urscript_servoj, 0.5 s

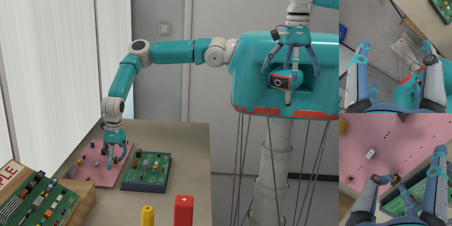R joints -16 88 -15 92 -93 59 82, 257 -634 903, 0 0 -100, -10 100 0, 14, tips 0 -14 124, 92 0 112, 0 14 124, -93 0 112. L joints 118 22 -69 81 -63 98 -2, 350 -56 1304, 0 0 -100, 0 -100 0, 126, tips 0 73 123, 73 0 123, 0 -73 123, -73 0 123. Torso joints 571. Base. Camera 1305 -225 1512, -92 -17 -35, -19 98 2
servoj([-0.2836, 1.5308, -0.2653, 1.6029, -1.6196, 1.0314, 1.4338]) # right
rq_move(226) # right
set_thumb([0.000, -0.014, 0.124]) # right
set_index([0.092, 0.000, 0.112]) # right
set_middle([0.000, 0.014, 0.124]) # right
set_ring([-0.093, 0.000, 0.112]) # right
servoj([2.0572, 0.3806, -1.1996, 1.4072, -1.0991, 1.7121, -0.0421]) # left
rq_move(0) # left
set_thumb([0.000, 0.073, 0.123]) # left
set_index([0.073, 0.000, 0.123]) # left
set_middle([0.000, -0.073, 0.123]) # left
set_ring([-0.073, 0.000, 0.123]) # left
set_torso([0.571])
set_base([0.000, 0.000, 0.0000])

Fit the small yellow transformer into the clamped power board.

servoj([-0.4959, 1.6912, -0.1504, 2.0209, -1.7270, 0.9423, 1.8520]) # right
rq_move(255) # right
set_thumb([0.000, -0.010, 0.122]) # right
set_index([0.093, 0.000, 0.112]) # right
set_middle([0.000, 0.008, 0.121]) # right
set_ring([-0.092, 0.000, 0.112]) # right
servoj([2.0560, 0.3789, -1.2009, 1.4083, -1.1005, 1.7098, -0.0408]) # left
set_torso([0.572])
set_base([0.000, 0.000, 0.0001])
